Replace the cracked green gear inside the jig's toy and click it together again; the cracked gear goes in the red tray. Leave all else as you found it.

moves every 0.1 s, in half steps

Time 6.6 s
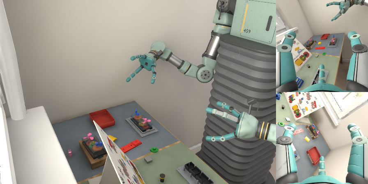C527 R501612513452522415414469540142t500418647i571541647m429541647e592627551 L570622433416507554552477583142t500582647i571459647m429459647e682584396

R501498503 L501496503
B503503498
B511512491
B522524483
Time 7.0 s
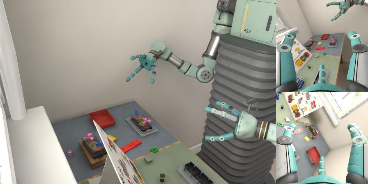C527 R500612513451522416415469542142t500418647i571541647m429541647e592627550 L569621433417507555553478582142t500582647i571459647m429459647e680584394

B533535475
B540542470
B543545467
B542543468
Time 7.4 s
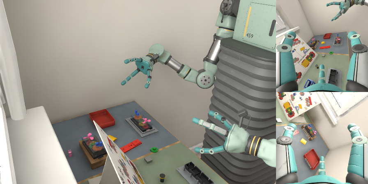C527 R493612501444523420418469548142t500418647i571541647m429541647e588627534 L555622415422507562559477577142t500582647i571459647m429459647e664584372

B536538472
B528529479
B516517487
hold
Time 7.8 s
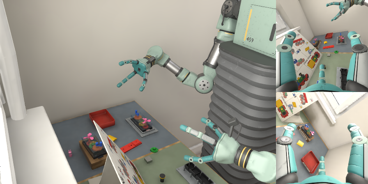C527 R489612496440523423421469553142t500418647i571541647m429541647e585628522 L546622407425507566563477574142t500582647i571459647m429459647e651583355

hold
hold
hold
hold
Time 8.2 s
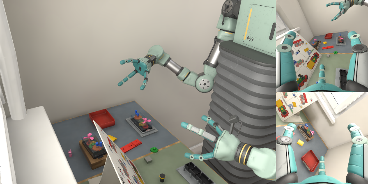C527 R490612498440522423421469553142t500418647i571541647m429541647e585627522 L547621409425507566563477574142t500582647i571459647m429459647e651583355

hold
hold
hold
hold
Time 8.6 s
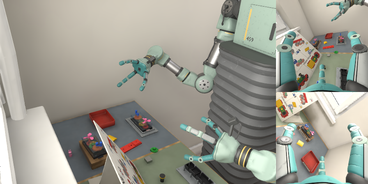C527 R489612496440523423421469553142t500418647i571541647m429541647e585627521 L546622408425507566563477574142t500582647i571459647m429459647e651583355

hold
hold
hold
hold
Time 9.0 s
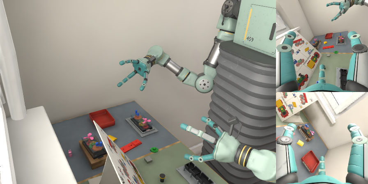C527 R489612497440523423421469553142t500418647i571541647m429541647e585627522 L546621408425507566563477574142t500582647i571459647m429459647e651583355

hold
R502494501500500504500
R501490498499498509500e503502511
R501486494498496515500e508506518
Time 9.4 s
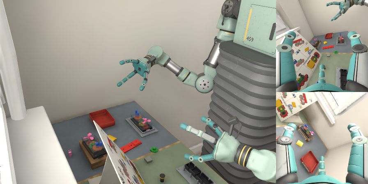C527 R489611496440521423421467552142t500418647i571541647m429541647e585627522 L546621408425507566563477574142t500582647i571459647m429459647e651583355

R503482490497496521500e512508530
R505478487496496528500e518510536
R507474483493496533500e522512543
R511470481490496533500e525512549
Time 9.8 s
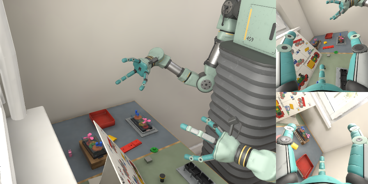C527 R490608494439512421425458551142t500418647i571541647m429541647e588629527 L546621408425507566563477574142t500582647i571459647m429459647e651583355

R514468480484496535500e528512556
R517470482479498532500e532510560
R521474487475500527500e536510565
R523480492472504521500e539508569
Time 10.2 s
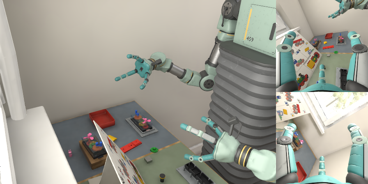C527 R492603491440494420432451555142t500418647i571541647m429541647e593631535 L546621408425507566563477574142t500582647i571459647m429459647e651583355

R524490498469508514500e540506570
R522502506468512507500e542504571
R518518513469514498500e542500571
R516534521469518489500e541498568
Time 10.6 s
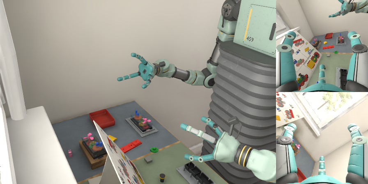C527 R495603491436480426437458565142t500418647i571541647m429541647e599632546 L546621408425507566563477574142t500582647i571459647m429459647e651583355

R513550526472520481500e540494567
R512564530475522476500e538494562
R511574532479522472500e534492557
R511580532486522469500e531492550
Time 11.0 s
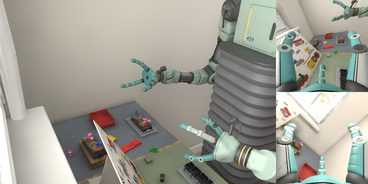C527 R496613496426479436441475576142t500418647i571541647m429541647e605631556 L546621408425507566563477574142t500582647i571459647m429459647e651583355

R512582530490520469500e527490546
R513578529495518469500e523490541
R514570524496516475500e518492533
R511556520499512478500e513494526
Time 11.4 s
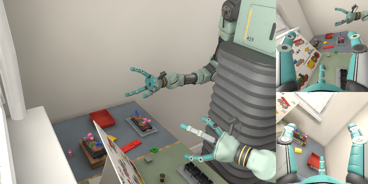C527 R498624500418489444445486582142t500418647i571541647m429541647e609629562 L546621408425507566563477574142t500582647i571459647m429459647e651583355

R510540515499508486500e508496518
Re503496511
hold
hold
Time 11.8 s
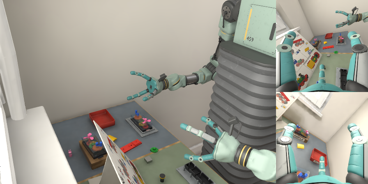C527 R498629501416493446447489584142t500418647i571541647m429541647e611629564 L546621408425507566563477574142t500582647i571459647m429459647e651583355

hold
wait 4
R502496504
hold
hold
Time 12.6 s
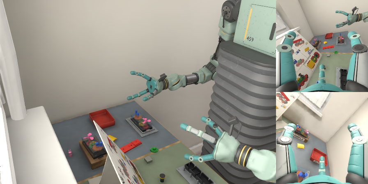C527 R498629501416493446447489584142t500418647i571541647m429541647e611629565 L546621408425507566563477574142t500582647i571459647m429459647e651583355

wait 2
R501496503
R499496502498502499500
R495494501498504499500
R490490501498506499500
R484488500500508500500
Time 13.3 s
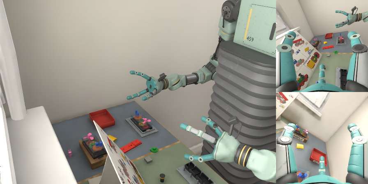C527 R498628501415493447448490585142t500418647i571541647m429541647e610629565 L546621408425507566563477574142t500582647i571459647m429459647e651583355

R478488501500510500500
R474488501501512498500
R470490499500512496500e467500497
R469494498502514492500e463498497
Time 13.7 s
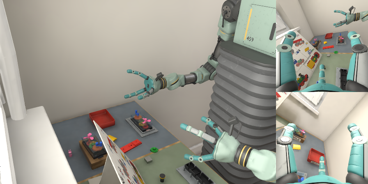C527 R493627501412494452453490588142t500418647i571541647m429541647e607629564 L546621408425507566563477574142t500582647i571459647m429459647e651583355

R467498493504512489500e459498495
R467504490508512486500e457496494
R470512485510510483500e453496493
R470520480515508479500e450494494
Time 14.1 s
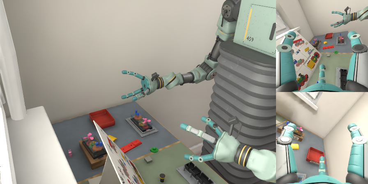C527 R488628500409502458458490590142t500418647i571541647m429541647e601628564 L546621408425507566563477574142t500582647i571459647m429459647e651583355

R477528473518504473500e447494492
R482536467523500469500e444492493
R492542458526494467500e442490492
R499548451534488465500e435486492
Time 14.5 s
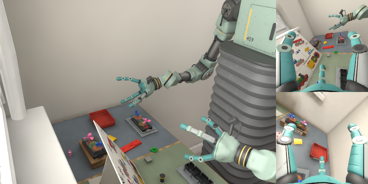C527 R485634495411520459456486589142t500418647i571541647m429541647e594627562 L546621408425507566563477574142t500582647i571459647m429459647e651584355

R503552444544480463500e424482488
R507554440556472463500e414476485
R515554439565462464500e406472482
R526552443571452465500e403466480
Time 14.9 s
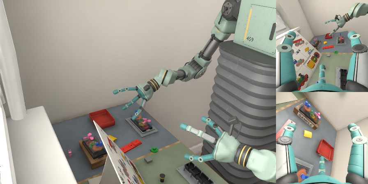C527 R486643485422547457441472576142t500418647i571541647m429541647e583625561 L546621408425507566563477574142t500582647i571459647m429459647e651583355

R536546449573442466500e403462480
R549540459575432467500e404458481
R557532470574426469500e409454482
R561522482572420472500e412452484
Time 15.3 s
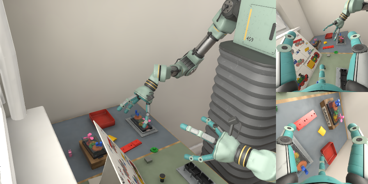C527 R494650479447574459417461539142t500418647i571541647m429541647e570619558 L546621408425507566563477574142t500582647i571459647m429459647e651584355

R563514495570416476500e417450484
R560504507566412478500e421450484
R557496517560412480500e427450486
R551488527557412482500e432450486
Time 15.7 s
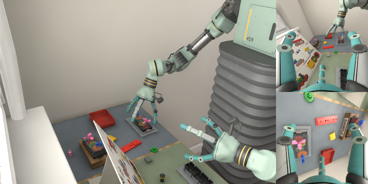C527 R503652480472591469407466487142t500418647i571541647m429541647e559612556 L546622408425507566563477574142t500582647i571459647m429459647e651584355

R545482533551414484500e438450487
R539478537547418483500e445452487
R531474539541422485500e450454487
R524472539536428486500e456458488
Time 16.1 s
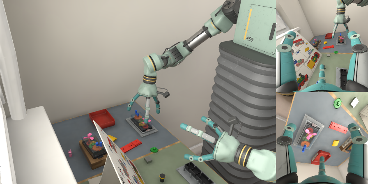C527 R509649485489598484420482443142t500418647i571541647m429541647e550605555 L546621408425507566563477574142t500582647i571459647m429459647e651583355

R517472538530436488500e461462491
R515474534525444489500e468466491
R511476529521452491500e473472491
R508480526518460492500e479476492
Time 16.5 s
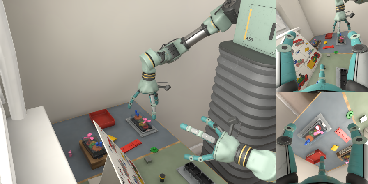C527 R512646490498600495440495420142t500418647i571541647m429541647e545600555 L546621408425507566563477574142t500582647i571459647m429459647e651583355

R504484521513470494500
R504488514509478496500
R502492508
hold
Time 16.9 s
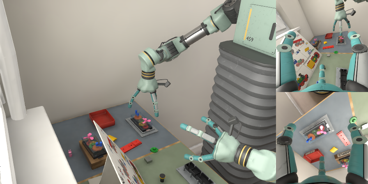C527 R512645492500600500450500414142t500418647i571541647m429541647e543598555 L546621408425507566563477574142t500582647i571459647m429459647e651583355

hold
hold
R498522503t500507500i494497500m506497500
R494544503t500512500i490494500m510494500
R495548504498500499500t500511500i490494500m510494500
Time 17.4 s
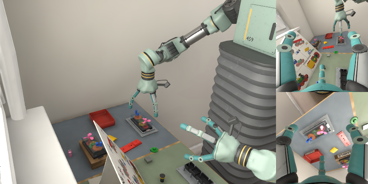C527 R512647492500600500450500413134t500425647i565538647m435538647e544599554 L546621408425507566563477574142t500582647i571459647m429459647e651583355

Rt500509499i491495499m509495499
R499514502t500506500i491495500m509495500
R502506501t500505500i490494500m510494500
Rt500505500i490494500m510494500
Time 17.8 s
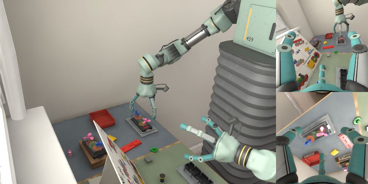C527 R511651493500600500450500413110t500435647i553531647m447531647e546601553 L546621408425507566563477574142t500582647i571459647m429459647e651583355

Rt500507500i490494500m510494500
Rt500508500i490494500m510494500
Rt500508500i490494500m510494500
Rt500508500i490494500m510494500
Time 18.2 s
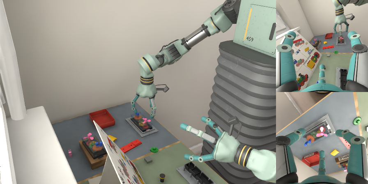C527 R511652493500600500450500413085t500444647i542524647m459524647e546601553 L546621408425507566563477574142t500582647i571459647m429459647e651583355

Rt500509500i495497500m505497500
Rt500509500i496498500m505498500
Rt500511500i496498500m504498500
Rt500501500i497499500m503499500
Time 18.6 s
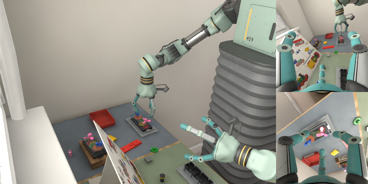C527 R511652492500600500450500413068t500455647i535520647m465520647e546601553 L546621408425507566563477574142t500582647i571459647m429459647e651583355

Rt500508499i487492497m513492497
Rt500503500i499499500m501499500
Rt500505500
Rt500509500i499500501m500500501
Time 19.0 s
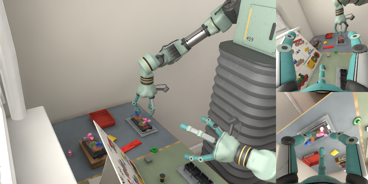C527 R511652492500600500450500413057t500460647i530517646m470517646e546601553 L546621408425507566563477574142t500582647i571459647m429459647e651583355

R501504503t500512500i490494500m510494500
R501508503t500512500
R501514503i495497500m505497500
R502514501t500511497i488493495m512493495
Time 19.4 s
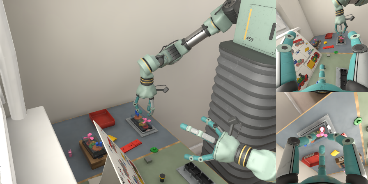C527 R511653493500600500450500413035t500474647i522513647m478513647e546602553 L546621408425507566563477574142t500582647i571459647m429459647e651583355

R502516501t500504500i497498500m503498500
R502516501t500509497i488494495m512493495
R501516503t500498501i503502502m497502502
R501516503t500498501i503502502m497502502
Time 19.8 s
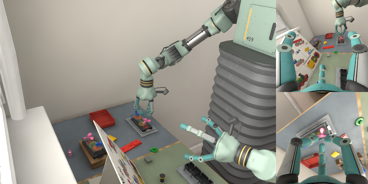C527 R511655493500600500450500413017t500481645i514508644m487508644e547603553 L546621408425507566563477574142t500582647i571459647m429459647e651583355

R502516501
R502516501t500499501
R502516501501502503500e510514490
R501516503e510514490
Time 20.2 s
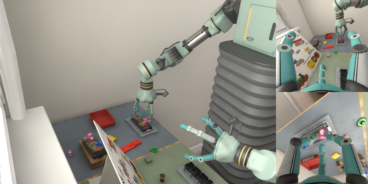C527 R511658493500600500450500414027t500478646i519511647m481511647e549604552 L546621408425507566563477574142t500582647i571459647m429459647e651583355

R502516501
R501516503500500500500
R502514501
R501514503
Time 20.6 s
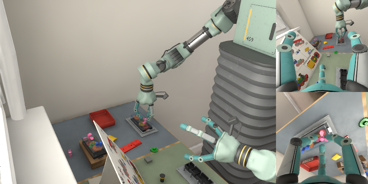C527 R511661493500600500449500414027t500478647i519511647m481511647e550606551 L546621408425507566563477574142t500582647i571459647m429459647e651583355

R501514503
R501514503
hold
hold
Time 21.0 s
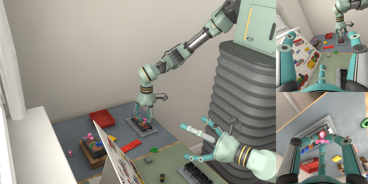C527 R511663493500600500449500414027t500478647i519511647m481511647e551607551 L546621408425507566563477574142t500582647i571459647m429459647e651583355

hold
hold
Rt500502500i498499500m502499500
Rt500505500i496497500m504497500
Rt500505500m505497500
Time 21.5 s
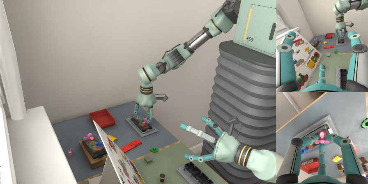C527 R511664493500600500449500414022t500481647i517510647m484509647e551607551 L546621408425507566563477574142t500582647i571459647m429459647e651583355

Rt500505500i496497500m505497500
Rt500505500i495497500m505497500
Rt500505500i495498500m505497500
Rt500505500i495497500m505497500
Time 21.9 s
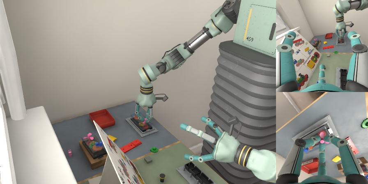C527 R511664493500600500449500414010t500487647i512507647m489506647e551607551 L546621408425507566563477574142t500582647i571459647m429459647e651583355

Rt500505500i495497500m505497500
Rt500503498i495497497m505497497
Rt500508495i489494492m511494492
Rt500512492i483490488m517490488
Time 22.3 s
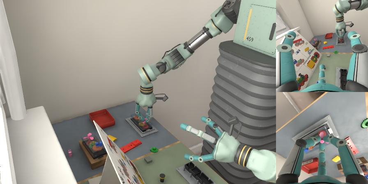C527 R511664493500600500449500414007t500488646i510506646m490505646e551607551 L546621408425507566563477574142t500582647i571459647m429459647e651583355

R502492501
R502484501i484491490m516491490
R502476501
R501472503
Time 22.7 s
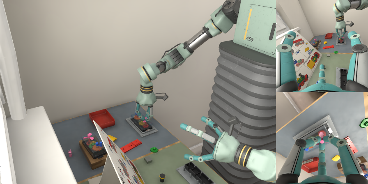C527 R511662493500600500450500414006t500489646i510506646m491505646e550607551 L546621408425507566563477574142t500582647i571459647m429459647e651583355

R501472503m515491490
R501472503
hold
R502484501
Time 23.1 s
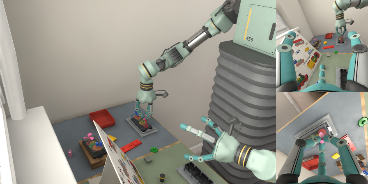C527 R511658493500600500449500414006t500489646i510505646m491505646e549605552 L546621408425507566563477574142t500582647i571459647m429459647e651583355

hold
hold
hold
hold
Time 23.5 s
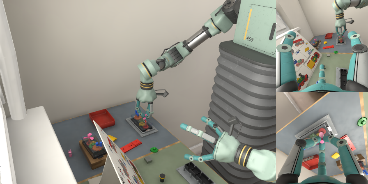C527 R511658493500600500449500414006t500489646i510505646m491505646e549605552 L546621408425507566563477574142t500582647i571459647m429459647e651583355

R518492473
R533488443
R553494408e503514428
R560512394e512522412
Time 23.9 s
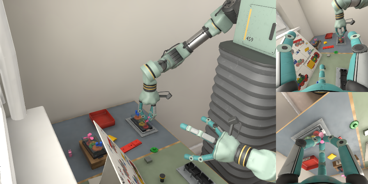C527 R515657485500600500449500414006t500489646i510505646m491505646e548605548 L546621408425507566563477574142t500582647i571459647m429459647e651583355

R556548403e530536413
R542580427
R527594458
R514586480
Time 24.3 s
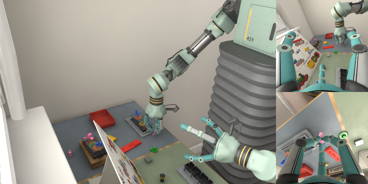C527 R521668473500600501449501414006t500489646i510505646m491505646e553610537 L546622408425507566563477574142t500582647i571459647m429459647e651583355

R507564495499498502500
R503544499
hold
hold
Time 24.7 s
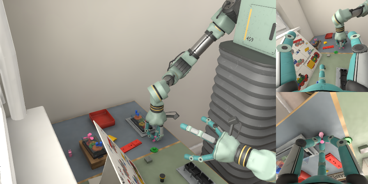C527 R522675473500600500450500413006t500489646i510505646m491505646e556613534 L546621408425507566563477574142t500582647i571459647m429459647e651583355

R502502501
hold
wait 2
Rt500509496i487494493m511493493
Rt500503499i496498498m504498498
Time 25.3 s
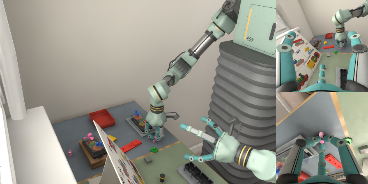C527 R522676473500600500450500413006t500489646i510505646m491505646e556613534 L546621408425507566563477574142t500582647i571459647m429459647e651583355

Rt500499500i501500500m499500500
Rt500498500i502501500m498501500
Rt500497500i503502500m497501500
Rt500496500i503502500m497502500
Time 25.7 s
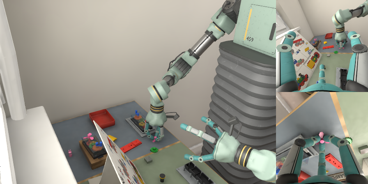C527 R522676473500600500450500413012t500486646i513507646m489506646e556613534 L546621408425507566563477574142t500582647i571459647m429459647e651583355

Rt500492500i506504500m493505500
Rt500494500
Rm495503500
hold
